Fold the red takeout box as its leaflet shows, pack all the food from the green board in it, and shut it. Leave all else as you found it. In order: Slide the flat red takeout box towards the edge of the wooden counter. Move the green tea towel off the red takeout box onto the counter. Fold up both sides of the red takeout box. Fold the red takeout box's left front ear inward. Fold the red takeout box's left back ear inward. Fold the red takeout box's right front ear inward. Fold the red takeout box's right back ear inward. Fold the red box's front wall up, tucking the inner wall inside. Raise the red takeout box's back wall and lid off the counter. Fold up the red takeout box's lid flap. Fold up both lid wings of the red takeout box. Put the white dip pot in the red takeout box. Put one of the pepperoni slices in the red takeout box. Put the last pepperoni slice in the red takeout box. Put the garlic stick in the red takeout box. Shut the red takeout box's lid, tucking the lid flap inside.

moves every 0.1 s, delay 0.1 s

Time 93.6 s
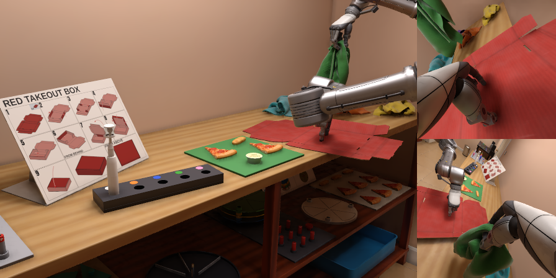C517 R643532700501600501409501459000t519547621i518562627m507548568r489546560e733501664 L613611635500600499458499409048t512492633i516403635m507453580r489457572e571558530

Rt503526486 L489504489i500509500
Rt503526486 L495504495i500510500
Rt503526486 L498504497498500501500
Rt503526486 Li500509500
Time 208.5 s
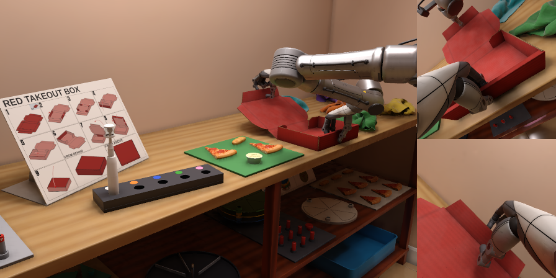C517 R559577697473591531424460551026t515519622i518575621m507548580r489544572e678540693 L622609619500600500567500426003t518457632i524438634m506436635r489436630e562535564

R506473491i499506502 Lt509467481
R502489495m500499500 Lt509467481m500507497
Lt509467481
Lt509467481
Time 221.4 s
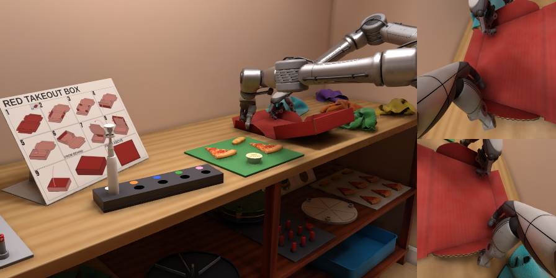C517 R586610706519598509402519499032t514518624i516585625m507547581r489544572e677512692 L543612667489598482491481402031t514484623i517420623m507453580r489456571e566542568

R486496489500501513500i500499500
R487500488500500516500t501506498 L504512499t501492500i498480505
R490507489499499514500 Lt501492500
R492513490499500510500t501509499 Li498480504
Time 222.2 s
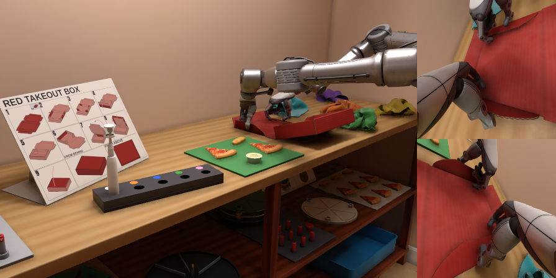C517 R579612700496599509400496500028t515522622i516584625m507547581r489544572e685523696 L543612666489598482490481402030t514483624i516419624m507453580r489456571e566542568

Li499479503
Li499478503
Rt500501501
Rt500500501
Rt500499501
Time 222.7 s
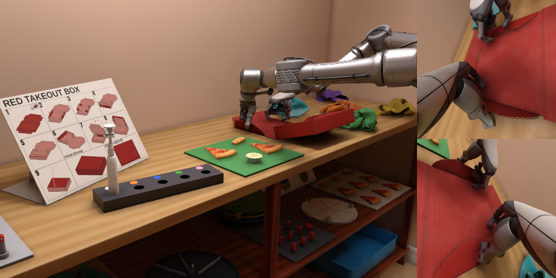C517 R579612700495599509400495500025t515524622i516584625m507547581r489544572e685523696 L542612666489598482491481402030t514482624i517418624m507453580r489456571e566542568

R500502500t499498501 Li498478503
R503496503500499496500t499497501
R506491506500499491500t499495502e479464490 Li498477503
R506492508500500488500t499494502 Lt501494499
R507497509500501486500t499495501
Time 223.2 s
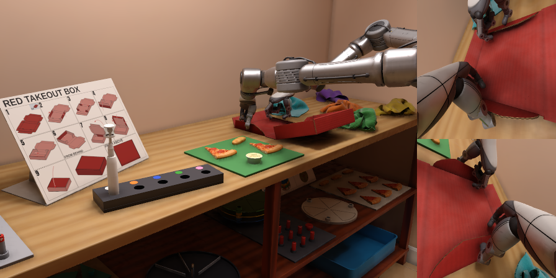C517 R581609702504600509400504499029t515520624i516584625m507547581r489544572e678512693 L543612666489598482490481402030t514482624i517418624m507453580r489456571e566542568

R509503509500500487500 Li499477503
R510506509500500490500
R507505506
R502502502500500498500e494501498 Lt501495499
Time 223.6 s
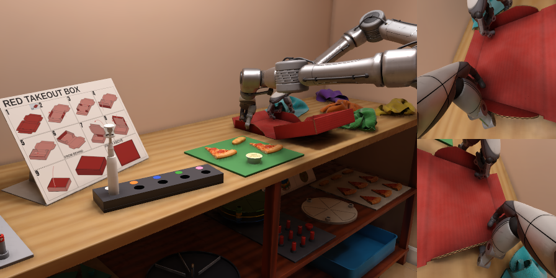C517 R585610706520598509402520500033t514517624i516584625m507547581r489544572e674509690 L543612666489598482490481402030t514481623i517417624m507453580r489456571e566542568

hold
Li498478503
R500500500
Lt501496500
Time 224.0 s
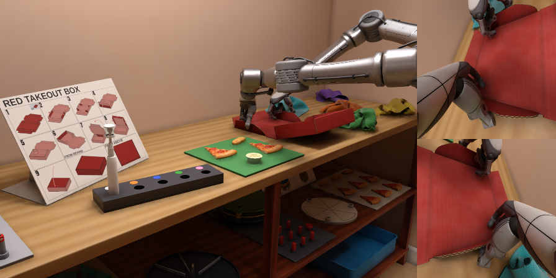C517 R586610706520597509402521500033t514517624i516584625m507547581r489544572e673508690 L543612667489598483490482402030t514481623i517417624m507453580r489456571e566542568

R500502501 Lt501497500
R500505500
R500507500
R500508500
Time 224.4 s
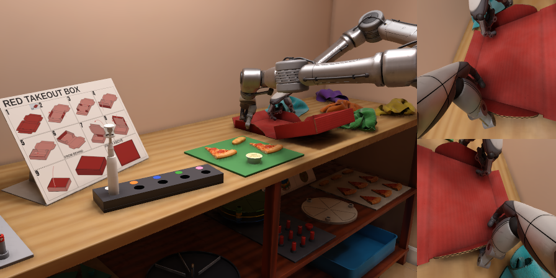C517 R585611706520598509402520500032t514517624i516583625m507547581r489544572e673509690 L543612666489598483490481402030t514482624i517417624m507453580r489456571e566542568

R501509500t500501499
R502511500i500502501
R502511500i500503501 Lt501497499i498479503
Ri500504502 Lt500498499
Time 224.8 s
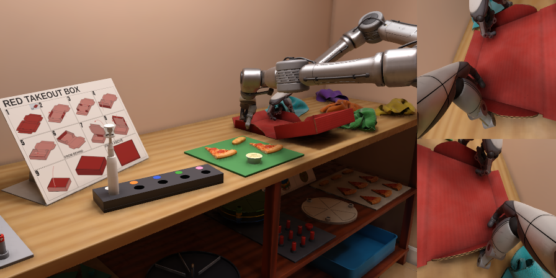C517 R585612706519598510402519500032t514516623i517581623m507547581r489544571e672510690 L543612666489598483490481402030t514482624i516416624m507453580r489456571e566542568

Ri499505503
Rt500502500i499506503
Ri499507504r500499501 L503514500i498480503
Rt500503500 L503508501
Ri499508504 L502499504
Ri499509504 L505493509499500500500t500498500
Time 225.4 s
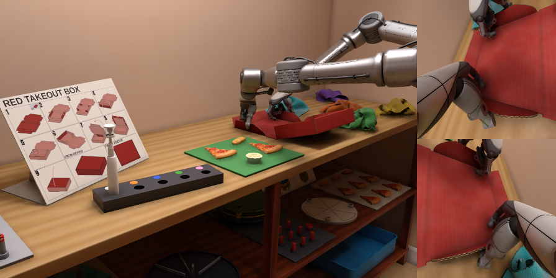C517 R585612706518598510402519500031t514516624i517580623m507547581r489543571e673510690 L543611667490598482490481402033t514482624i516413625m507453580r489456571e567542569

Ri499511504 L511492513504500500500i499484502
Rt500504500r500501501 L514495513509500500500i500494500
Ri499513505 L514498510514500499500i501511499
Rt501504500i499514505 L512503508514500498500t501492498i501517498
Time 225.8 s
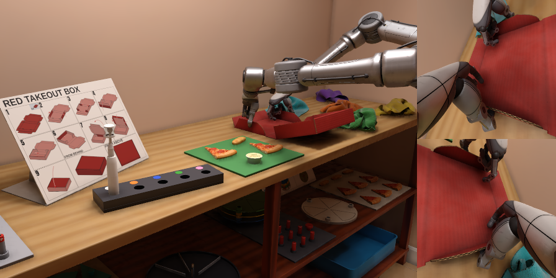C517 R585612706518598509402518500031t514516624i517580624m507547581r489543571e673510690 L547609672490599495490494401044t513487625i515401627m507453580r489456571e564544565

Ri499514505 L511510507511500498500t502491498i501514499
Ri499515504 L509513507507500499500t502492497i501507499
Ri499515504 L506510505t502492497
Ri499516504 Lt501496498
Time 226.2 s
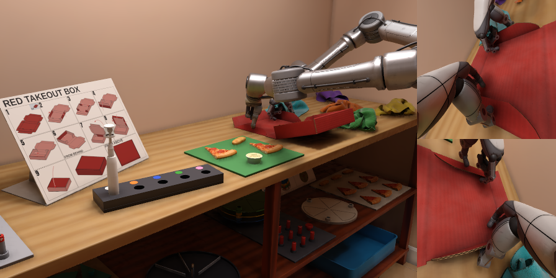C517 R585612706518598509402518500030t514518624i517581624m507547581r489544572e673510690 L550612674491599505489504401029t515480622i516415625m507453580r489456571e563548562

Ri499517504 L501503501501499499500t500497501
Ri498517503 Lt501496500
Ri498518503 Lt501495500
Lt501495500
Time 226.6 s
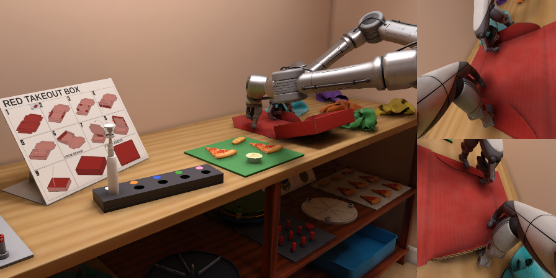C517 R585612706518598509402518500030t514518624i517581624m507547581r489544572e673510690 L550612674492600505490504401027t515477622i516415625m507453580r489456571e563549562

Ri498519503 L500503500t500497501
Lt500499501
Ri498520503r500499500 Lt500500502
R502509499500500498500t500502499 L498498498498500501500t500501502e500493503
R501504498502500499500i498520503 L494490494494500502500t500502502
R501496496504501500500t500501499 L491484491492500505500t499504501
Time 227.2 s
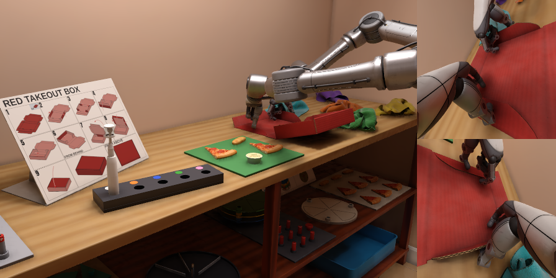C517 R585612706517598510402517499030t514518624i517582625m507547581r489543572e674509690 L549611674491600502490502400025t515476623i516415625m507453580r489456571e563545562

R500484493506501503500i498518502 L492483489492499507500t499505501
R501476491508500505500i499510500 L495482487495499508500t499504501
R505472490510500508500t500503500i501489501m500500499r500501499 L499479486500499510500t500503500
R509472490511500510500t500508499i502477499m500500497r500501497 L503476486506500511500t500502500
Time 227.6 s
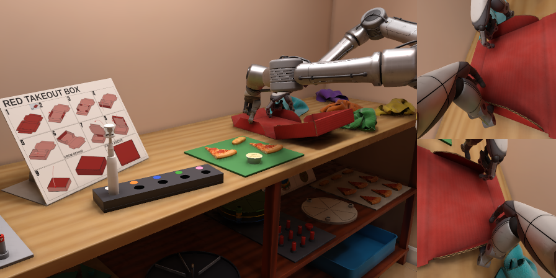C517 R584604705511597520401511501039t514519623i515601627m507547581r489543572e682505692 L545604669480598493492491401031t514482624i516415625m507453580r489456571e559538559

R512474491511499510500t501513498i503472497m500500496r500500497 L506476487510500511500t500502500
R512475491511500510500t501518495i504473493m500500496r500500497 L507476486511500510500t500501500
R512474489510500510500t500514496i502484496m500500497r500500497e525506506 L509475486511500509500
R513469487508500507500t498488501i498513499m500500502r500500503 L511470485508500506500
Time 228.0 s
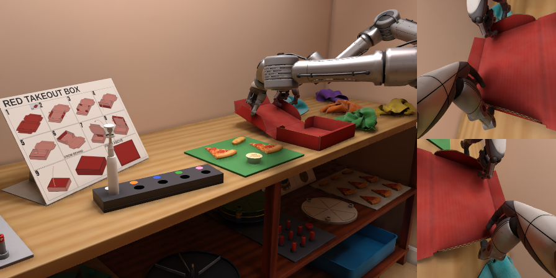C517 R589593702496593536400495502006t517534620i519566623m507547576r489544568e697508697 L547592664464593506493504400034t514484624i516415625m507453580r489456571e553538547

R514462484t496479503i497520502m500500505 L513462484t500498499e493483487
R512468487t497481503i498516502m500499503 L511467487e496479493
R506484493t499493501m500500502 L506484493t500499500e498488498
Rt500500501m500501501 L501498498500500500500
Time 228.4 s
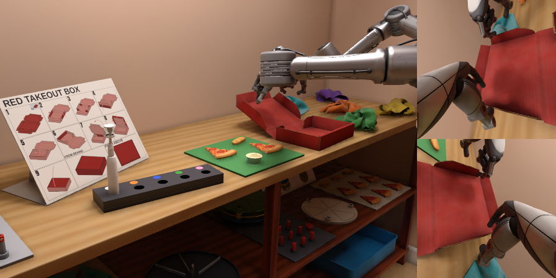C517 R594579697492591541400490501033t514516623i516584625m507546579r489543571e703501696 L552579659461591511492509401032t514483623i516415625m507453580r489456571e551531542

hold
R500498500500500500500 L499498500
R502499498
hold
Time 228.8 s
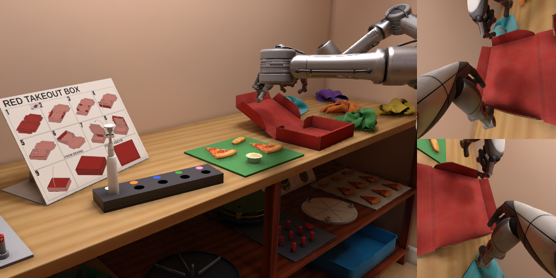C517 R593579697492591540400491501032t514517624i516584625m507547580r489543571e703501696 L551579659461591511492509401032t514483624i516415625m507453580r489456571e551531542

L501497497
hold
hold
hold
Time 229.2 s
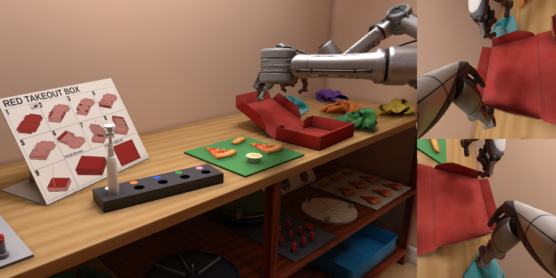C517 R594579697492591540400491501032t514517624i516584625m507547580r489543571e703501696 L552579659461591511492509401032t514483624i516415625m507453580r489456571e550531541

L501499499
hold
Lt500501502i500498503m500500503
Lt498507507i502490508m499497519r500502510
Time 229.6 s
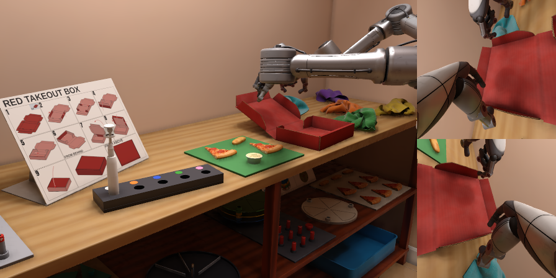C517 R594579697492591540400491501032t514517624i516584625m507547580r489543571e703501696 L552579659461591511492509401033t514483624i516415626m507453581r489456571e551531542

Lt496518510i503480510m498483541r499493537
Lt496523507i505478506m499450548r498464555
Li506488502m501440532r499435544
Lt499508499i505494499m502456511r501441519
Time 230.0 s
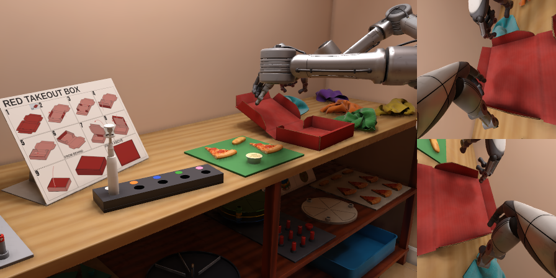C517 R594579697492591540400491501032t514517624i516584625m507547580r489543571e703501696 L552579659461591511492509401091t509506634i522390635m505407635r487421630e551531542

Lt499504499m501480500r501472503
Lr501488499
hold
B494504503
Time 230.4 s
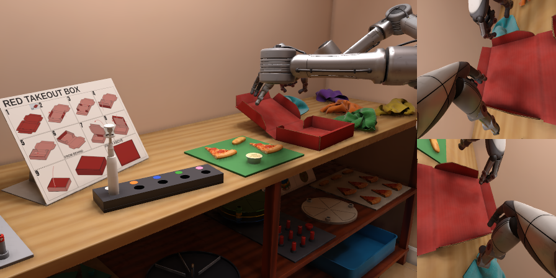C517 R594579697492591540400491501032t514517624i516584625m507547580r489543571e703501696 L552579659461591511492509401103t509510633i524389635m507388635r489388632e551531542

B482511507
B471516511
R502494492 B468518513
B475515510
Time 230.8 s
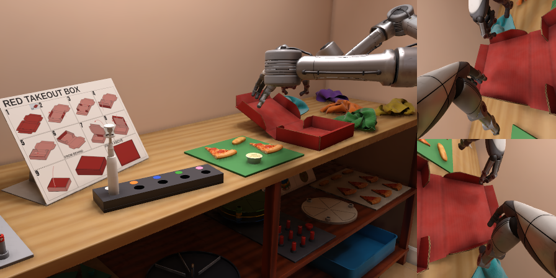C517 R594579683491591540400491498032t514517624i516584625m507547580r489543571e704501685 L553578643460591510495509401103t509510633i524389635m507387635r489387632e555531526

B488507505
hold
hold
hold
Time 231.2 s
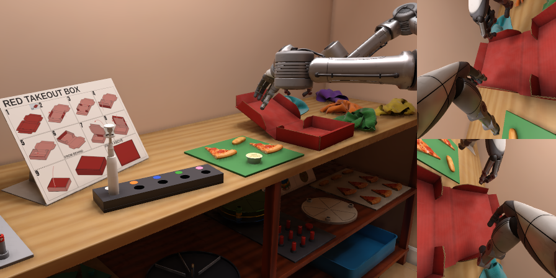C517 R593580680491591540400491498032t514517624i516584625m507547580r489543571e703502682 L553580640461591509496509400103t509510633i524389635m507387635r489387632e557531522

hold
L504494492
hold
hold
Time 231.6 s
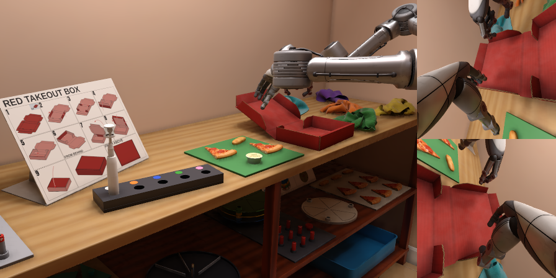C517 R594578678490591540400490497032t514517624i516584625m507547580r489543571e703501682 L554578639460591510496509401103t509510633i524389635m507387635r489387632e557531522

hold
hold
R523496507494501499500t500498502i500502502 L497496480500496494500t500497501i501500500m500502500r500502500
R545494515489501498500t499496504i500505505 L492494462499492488500t501493501i501503500m500506500r500505500
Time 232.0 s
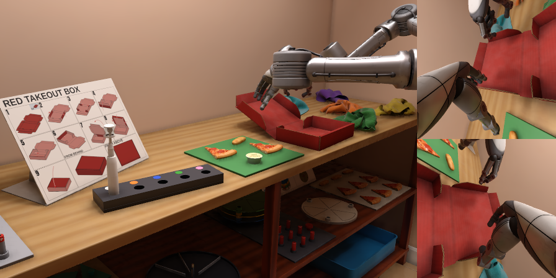C517 R597579681492593537400492498033t514517624i516585626m507547580r489543571e707501682 L553579637463593509499509400103t509509633i525390635m507388635r489387632e556531519

R553494518487501498500t498490508i500508508 L490493455499491486500t501491500i500507500m500509500r500508500
R552495519486502497500t498493506i500505506 L491494456499491485500t502490500i500508499m500510500r500510500
R551496520486502496500i500503504e539482490 L489496457499491485500t500498499m500506500r500510500
R551496521486502496500e538485489 L488497457498491485500t500497500i500500499m500505500r500504500
